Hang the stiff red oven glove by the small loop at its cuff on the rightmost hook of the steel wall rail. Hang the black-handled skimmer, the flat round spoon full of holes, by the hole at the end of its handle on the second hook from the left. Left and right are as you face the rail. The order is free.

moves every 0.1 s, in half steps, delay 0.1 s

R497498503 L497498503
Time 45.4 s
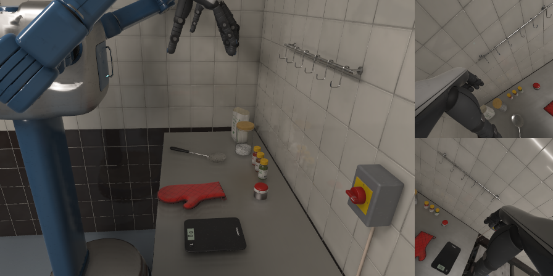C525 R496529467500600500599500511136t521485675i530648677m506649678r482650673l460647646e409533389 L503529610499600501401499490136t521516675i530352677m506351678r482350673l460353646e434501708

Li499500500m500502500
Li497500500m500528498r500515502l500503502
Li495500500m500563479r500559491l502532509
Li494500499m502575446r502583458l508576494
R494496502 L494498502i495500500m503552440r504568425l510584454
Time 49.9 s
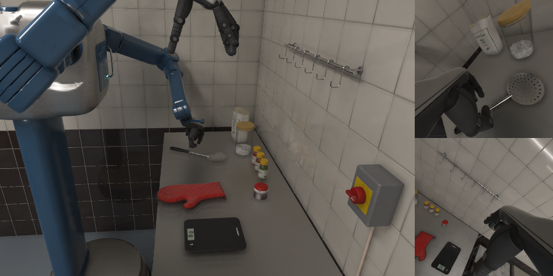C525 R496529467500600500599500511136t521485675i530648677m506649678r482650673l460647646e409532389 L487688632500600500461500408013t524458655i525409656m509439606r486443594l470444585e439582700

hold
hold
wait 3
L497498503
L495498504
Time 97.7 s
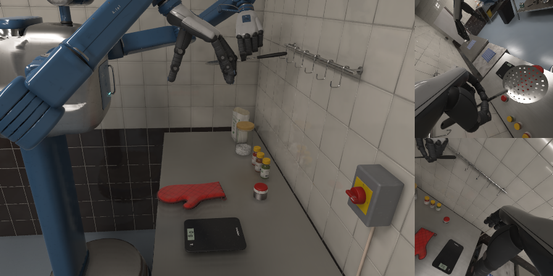C525 R496549467500600500599500511136t521484675i530648677m506649678r482650673l460647646e409552389 L542558577517598511506488599000t526445655i529424657m510436589r486439580l469441572e466539669

L513502510
L510502509504500498500
L506502509
L502500506501500497500
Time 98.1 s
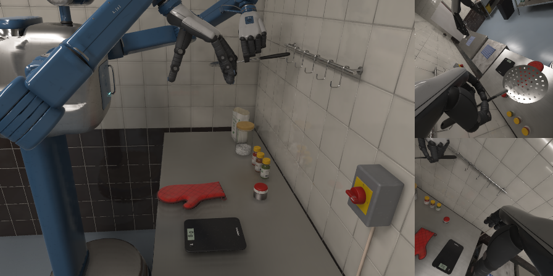C525 R496549467500600500599500511136t521484675i530648677m506649678r482650673l460647646e409552389 L545559579518597514505485599000t526445655i529424657m510436589r486439580l469441572e467538668

L500500504
L500498504t504484491e503494490
hold
hold
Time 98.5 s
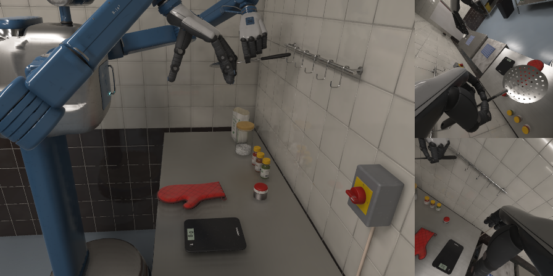C525 R496549467500600500599500511136t521484675i530648677m506649678r482650673l460647646e409552389 L546559579519597514505485599000t526445655i529424657m510436589r486439580l469441572e466537668

hold
L494500502
L494502502
L496504502
L496506502
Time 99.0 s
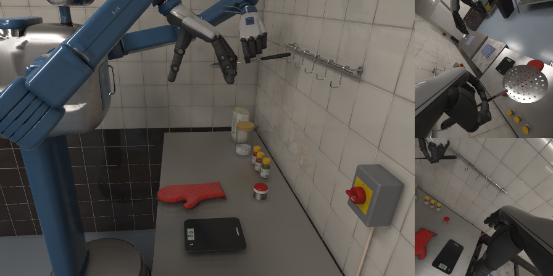C525 R496549467500600500599500511136t521484675i530648677m506649678r482650673l460647646e409552389 L546560579519597514505485599000t526445655i529424657m510436589r486439580l469441572e466538668

L496506502
L497506503
L497506503
L497508503
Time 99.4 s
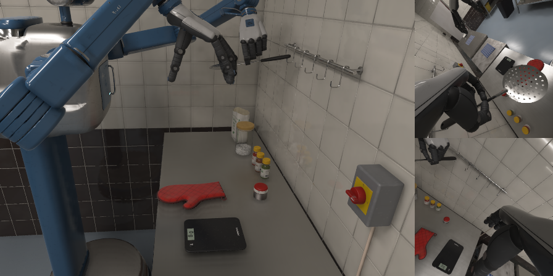C525 R496549467500600500599500511136t521484675i530648677m506649678r482650673l460647646e409552389 L546562579519597514505485599000t526445655i529424657m510436589r486439580l469441572e466539669

L497508503
L497508503
L496506502
L496506502
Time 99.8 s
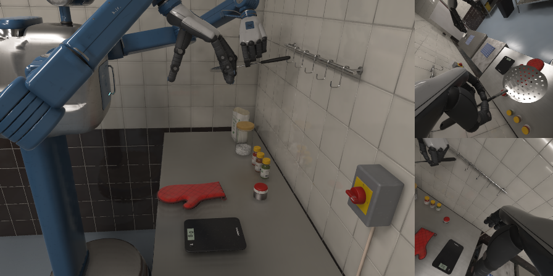C525 R496549467500600500599500511136t521484675i530648677m506649678r482650673l460647646e409552389 L546564579519597514505485599000t526445655i529424657m510436589r486439580l469441572e466540669

L497506503
L497506503
L497504503
hold
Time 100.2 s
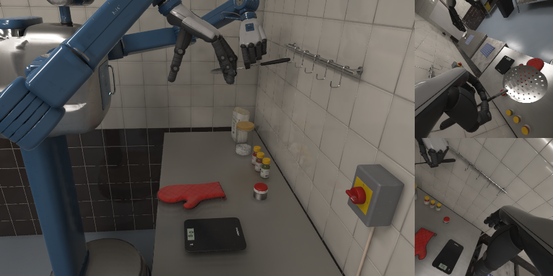C525 R496549467500600500599500511136t521484675i530648677m506649678r482650673l460647646e409552389 L546566579519597514505485599000t526445655i529424657m510436589r486439580l469441572e467541670

L496498502
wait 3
L497500503
L499504503500498496500
L499510503502498488500t505484491i501515490
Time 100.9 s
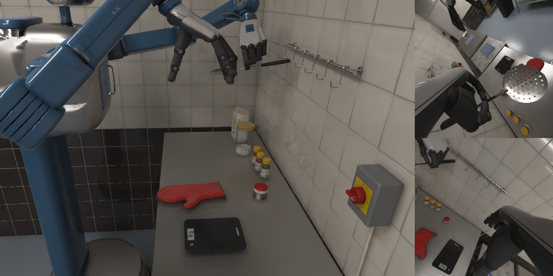C525 R496549467500600500599500511136t521484675i530648677m506649678r482650673l460647646e409552389 L546567579519597514505485599000t526445655i529424657m510436589r486439580l469441572e466542670

L501516502500500485500
L503520503501500482500i502514491
L505524502501498480500t506485492i503513492
L504524500500498478500e493512520
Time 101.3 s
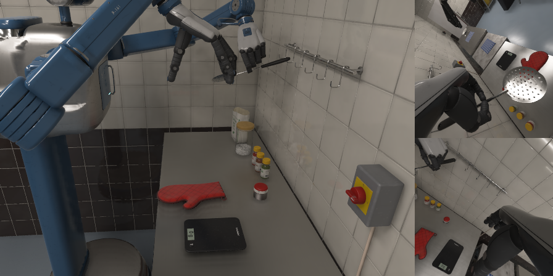C525 R496549467500600500599500511136t521484675i530648677m506649678r482650673l460647646e409552389 L548571579530594516502483598000t526445655i527424657m510436589r486439580l469441572e465545675

L505526502500498478500t504484491i502514491
L506524500500498478500
L506526500500498478500
L508526499500498478500i499516490
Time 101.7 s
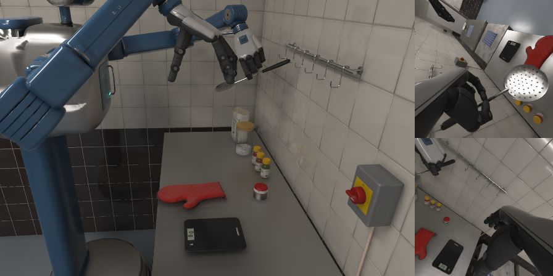C525 R496549467500600500599500511136t521484675i530648677m506649678r482650673l460647646e409552389 L551576578545588518497482598000t529445655i531424657m510436589r486439580l469441572e463548680

L511528500500498478500
L512526502498498479500
L513522501498498479500i501515490
L513520501499498481500
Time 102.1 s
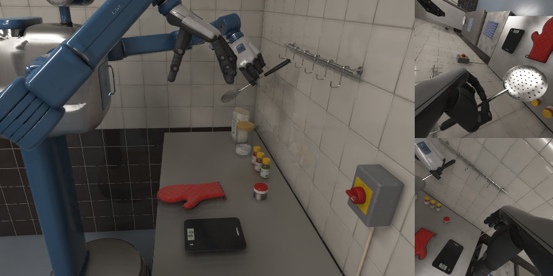C525 R496549466500600500599500511136t521484675i530648677m506649678r482650673l460647646e409552389 L555582578558580519493482598000t527445655i528424657m510436589r486439580l469441572e461553684

L512516502500498483500
L507508501499498487500
L503502501499498492500
hold
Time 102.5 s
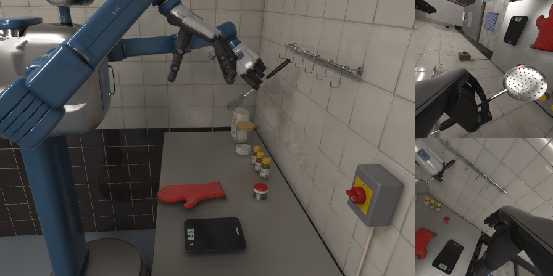C525 R496549467500600500599500511136t521484675i530648677m506649678r482650673l460647646e409552389 L558586577566573520489483598000t527445655i527424657m510436589r486439580l469441572e460555685

hold
L499496503
hold
hold
L499498503498500496500
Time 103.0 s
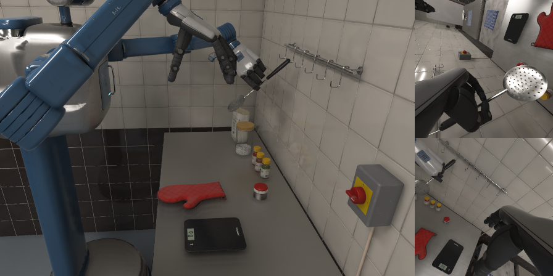C525 R496549467500600500599500511136t521484675i530648677m506649678r482650673l460647646e409552389 L558586577567572520489483598000t527445655i527424657m510436589r486439580l469441572e460556685

L503502503498498494500
L510508503498498490500
L515514500498498486500e502512499
Re507504501 L519516499499498481500e500520500
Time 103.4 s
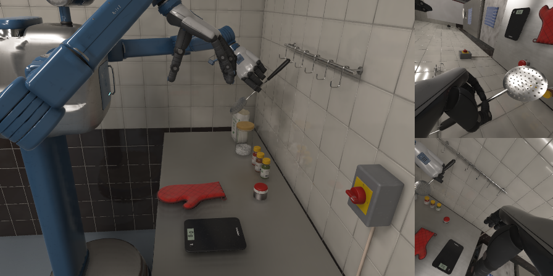C525 R496549467500600500599500511136t521484675i530648677m506649678r482650673l460647646e409552389 L561589577572567521487484598000t527445655i527424657m510436589r486439580l469441572e460558686

L523516499497498477500e501530497
Re505498502 L526518500497498477500
L526516500497498477500
L523514499497498477500
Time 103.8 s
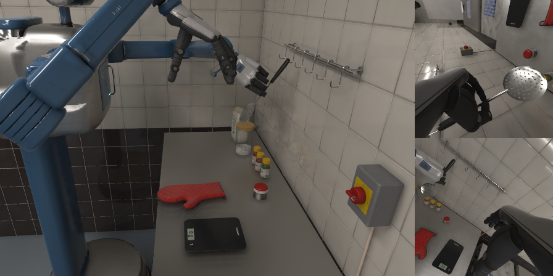C525 R496549467500600500599500511136t521484675i530648677m506649678r482650673l460647646e409552389 L568593577581554522483487598000t528445655i527424657m510436589r486439580l469441572e459564687

L525514498497498477500
L525512498497498477500
L527512498495498476500
L527510498495498476500
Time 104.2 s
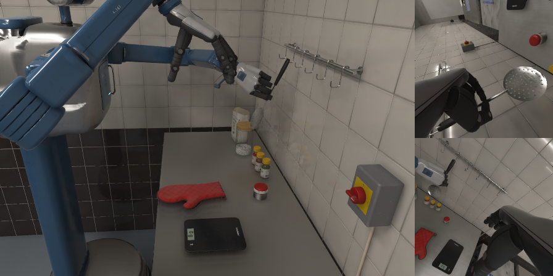C525 R496549467500600500599500511136t521484675i530648677m506649678r482650673l460647646e409552389 L574595576589539522479491597000t528445655i527424657m510436589r486439580l469441572e459575685

L528510499497498477500t502484492
L530508499497498477500
L530506499497498477500
L525504498498500479500
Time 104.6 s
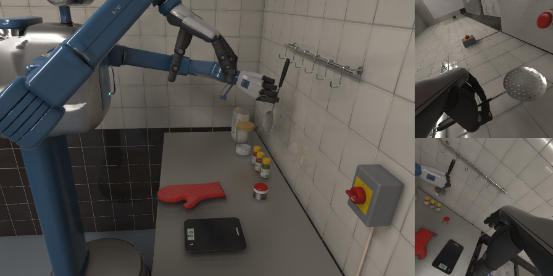C525 R496549467500600500599500511136t521484675i530648677m506649678r482650673l460647646e409552389 L582597576594524524477496597000t528445656i527424657m510436589r486439580l469441572e458587682

L521502498497500482500
L513502501497500486500
L505500502499500492500
L502498504498500496500
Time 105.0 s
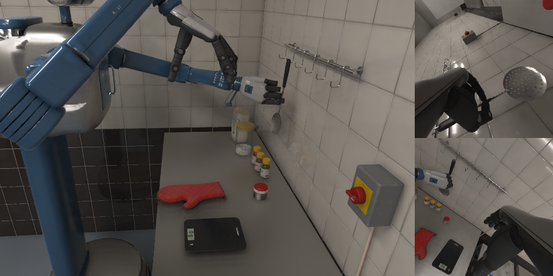C525 R496549467500600500599500511136t521484675i530648677m506649678r482650673l460647646e409552389 L586597575596514524476500597000t528445656i527424657m510436589r486439580l469441572e457594679

hold
L496498502
hold
R497498503 Lt501488494i502511493
R495506504500496500500 L496500502t500496498i500504498
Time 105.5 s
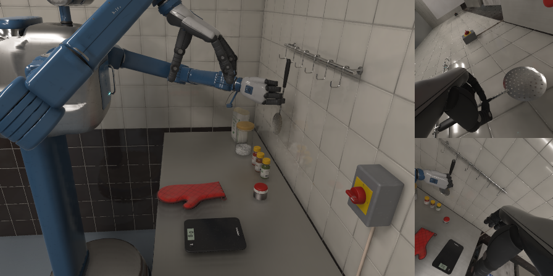C525 R496549467500600500599500511136t521484675i530648677m506649678r482650673l460647646e409552389 L587598575596514523476500597000t528445656i528424657m510436589r486439580l469441572e457595679

R493520505500492500500 Lt500501500i499500500
R490540506500486500500 L496500502i499499500
R489560509500480500500 L494500502t500501500i500499500
R487580510500474500500 Lt500501500i500498500
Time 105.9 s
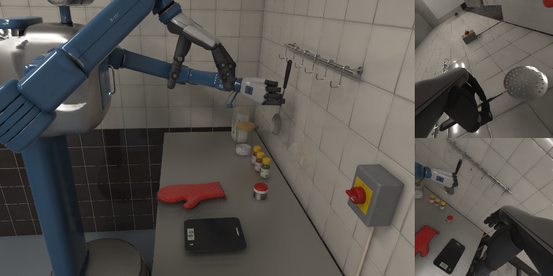C525 R495558468499600500598501521136t521484675i530648677m506649678r482650673l460647646e402553387 L586598575596514523476500597000t528446656i527423657m510436589r486439580l469441572e457596679

R485596510502470499500 Lt500503500i500497500
R484606513502466499500 Lt499506500i499493500m500501505r500502503l501502503
R484608513502466499500 Lt498509499i499491499m499501508r500503505l500502505
R484610513504466498500 L494496502t497510499i498489499m499500508r500503509l501503508
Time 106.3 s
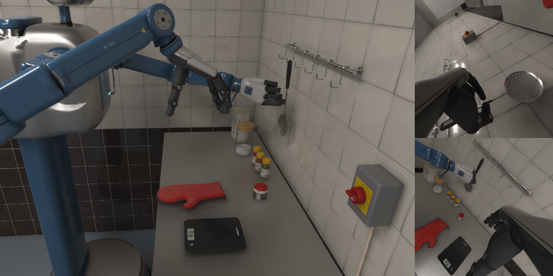C525 R492584470499600499588501547136t521484675i530649677m506649678r482650673l460647646e388553384 L586598575596514523476501597007t526454655i526414656m509437596r486441584l469443576e457596679

R483608511503466497500 L490496502t497510500i498489500m499500508r500502507l501502506
R480606515501466497500 L482494499t498510502i498491500m500501507r500500505l500500504
R480604521502466499500 L475494497t499505501m500500503r500500503l500500502
R480598530502464499500 L468494496t500502499m500500502r500500503l501500503e499500503
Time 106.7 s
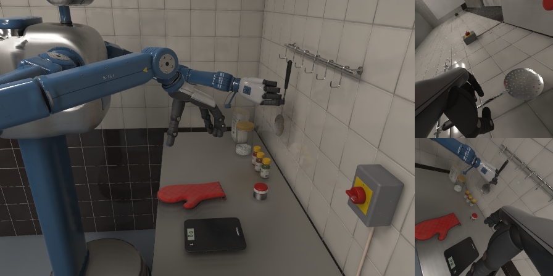C525 R489604473500600499575501566136t521484675i530649677m506649678r482650673l460647646e381552384 L583598574596514523476501597023t524465656i524404656m509438603r486442590l469444582e456596680

R478590541502464499500 L462494496t500500498i500499500m500501502r500500503l501500502e499500503
R474580558502464499500 L453490495m500501502r500500502l501500502e496504506
R472572570502464499500 L446490496500498500500e494506507
R469568577500464500500 L442486506500494500500m500500501
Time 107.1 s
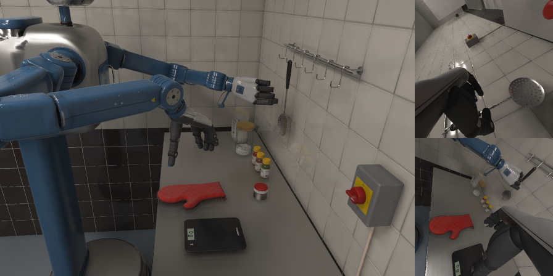C525 R484625486500600500551500586136t521484675i530649677m506649678r482650673l460647646e388557384 L572596573596514524476501597023t524465654i524403656m509438605r486442593l470444584e454597682

R468566580500464500500 L442484522500490500500
R466564581502464499500 L443484540500486500500
R468564580502464499500 L447482556500482500500
R470564579502464499500e578548527 L451478565500480500500
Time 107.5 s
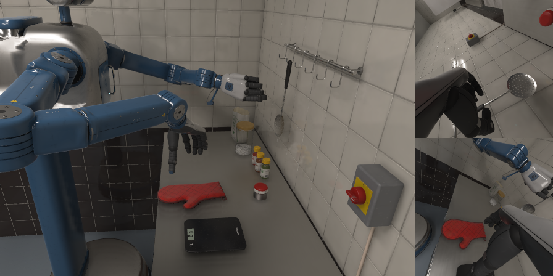C525 R478638501500600500528500596136t521484675i530649677m506649678r482650673l460647646e402566387 L562593580594514532468501595023t524465654i524402656m509438606r486442593l470444584e450599688

R471566577500466500500 L454480568500478500500
R474568569500468500500 L460482562500478500500e489496520
R476574564502470499500 L467484552500482500500
R480578556502472499500 L476486538502486499500
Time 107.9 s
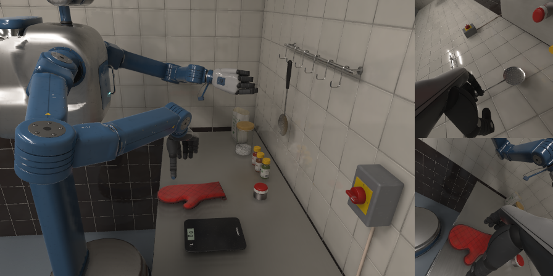C525 R472654516500600499503501600136t521484675i530649677m506649678r482650673l460647646e417577394 L553589593589514543456501590023t524465654i524402656m509438606r486442593l470444584e446598694

R482580551502476499500 L482492525503490501500
R482580546502478499500e547552537 L489496511
R483578544500478500500e545550536 L496496506500496500500
R485566538499482498500e541544537
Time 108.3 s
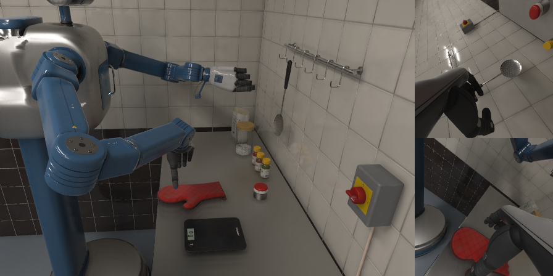C525 R469672526499600500485500599136t521484675i530649677m506649678r482650673l460647646e427588402 L551589597587513547452500588023t524465654i524402656m509438606r486442593l470444584e445598695

R487554531501486497500
R489536522502490499500
R491520515502494499500
R497508508
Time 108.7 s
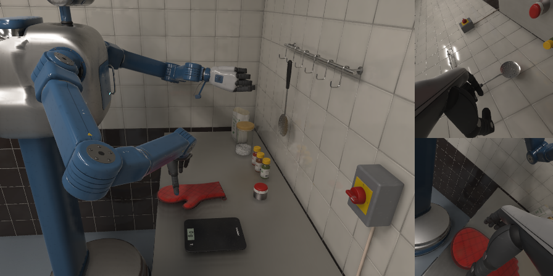C525 R467681531500600500477500597136t521484675i530649677m506649678r482650673l460647646e431594406 L551589597587513548452500588023t524465654i524402656m509438606r486442593l470444584e446598694

L496498502
R498498501500500500500
hold
hold
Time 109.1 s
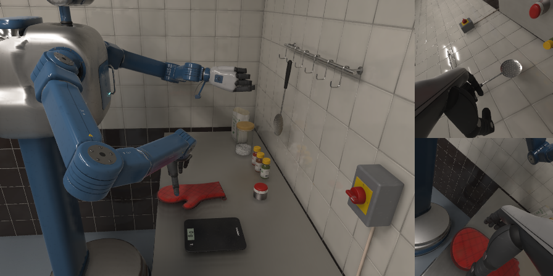C525 R467681531500600500477500597136t521484675i530649677m506649678r482650673l460647646e431595407 L551589597587513548452500587023t524465654i524402656m509438606r486442593l470444584e446598694

hold
hold
hold
hold
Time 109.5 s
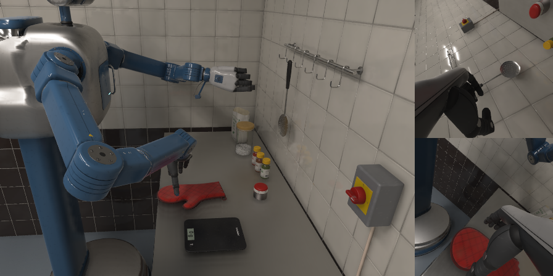C525 R467681531500600500477500597136t521484675i530649677m506649678r482650673l460647646e431595407 L551589597587513548452500587023t524465654i524402656m509438606r486442593l470444584e446598694

hold
hold
hold
hold
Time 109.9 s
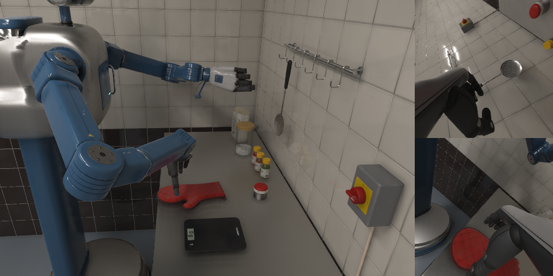C525 R467681531500600500477500597136t521484675i530649677m506649678r482650673l460647646e431595407 L551589597587513548452500588023t524465654i524402656m509438606r486442593l470444584e446598694

hold
hold
hold
hold
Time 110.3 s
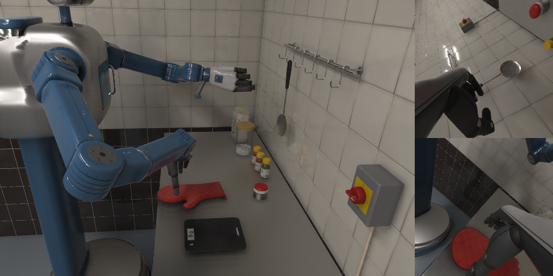C525 R467681531500600500477500597136t521484675i530649677m506649678r482650673l460647646e431595407 L551589597587513548452500587023t524465654i524402656m509438606r486442593l470444584e446598694

R496504502
R494512500
R492522501
R492530501
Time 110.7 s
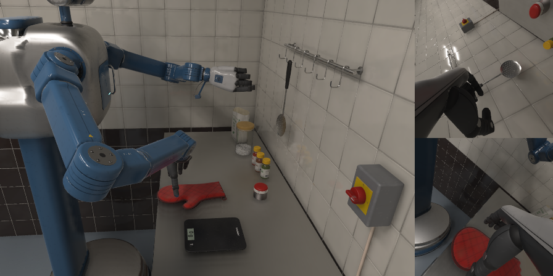C525 R466684531500600500477500597136t521484675i530649677m506649678r482650673l460647646e431596407 L551589597587513548452500588023t524465654i524402656m509438606r486442593l470444584e446598694

R494532500
R496532500
R498532501
R496528502
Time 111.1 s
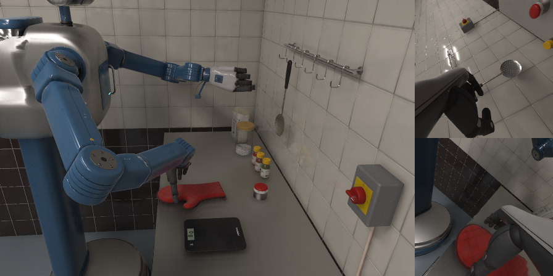C525 R466692531500600500477500597136t521484675i530649677m506649678r482650673l460647646e430599408 L551589597587513548452500588023t524465654i524402656m509438606r486442593l470444584e446598694

R498520501
R498512501
R496504502
R496500502
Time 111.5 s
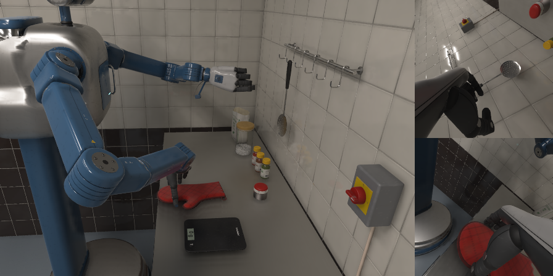C525 R466695531500600500477500597136t521484675i530649677m506649678r482650673l460647646e430601408 L551589597587513548452500587023t524465654i524402656m509438606r486442593l470444584e446598694

hold
hold
hold
hold
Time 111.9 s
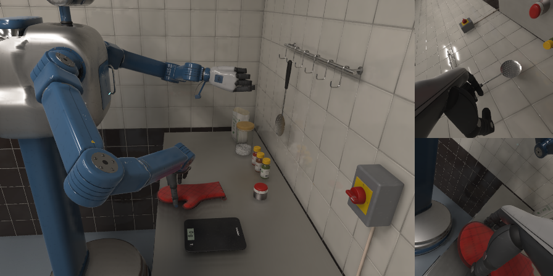C525 R466695531500600500477500597136t521484675i530649677m506649678r482650673l460647646e430601408 L551589597587513548452500588023t524465654i524402656m509438606r486442593l470444584e446598694

R497496503
hold
R497496503
hold
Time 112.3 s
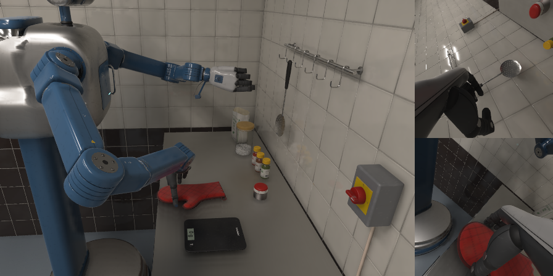C525 R466695531500600500477500597136t521484675i530649677m506649678r482650673l460647646e430600408 L551589597587513548452500587023t524465654i524402656m509438606r486442593l470444584e446598694

hold
hold
hold
hold
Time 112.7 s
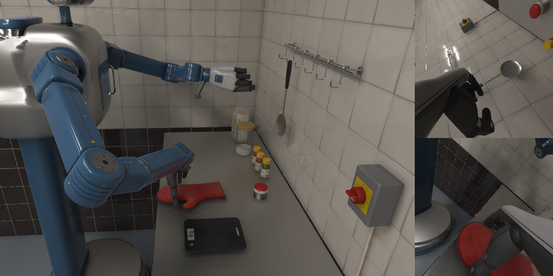C525 R466695531500600500477500597136t521484675i530649677m506649678r482650673l460647646e430600408 L551589597587513548452500588023t524465654i524402656m509438606r486442593l470444584e446598694

hold
hold
Rt500503501i500497501m500496500r500496500l500497501
Rt500505501i500495501m500495500r500495500l500497502
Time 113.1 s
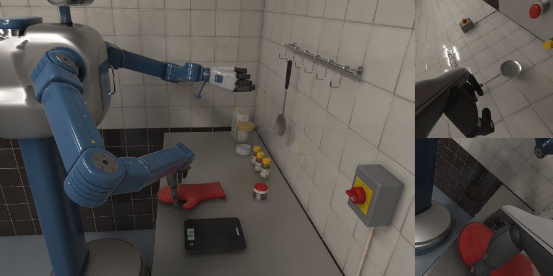C525 R466695531500600500477500597136t521486676i530647678m506647678r482647673l460645647e430600408 L551589597587513548452500588023t524465654i524402656m509438606r486442593l470444584e446598694

Rm500495500r500495500
Rt500504500i500495500m500495500r500495500
Rt500506500i500495500m500495500r500495500
Rt500506500i500495500m500495500r500495500l500498501
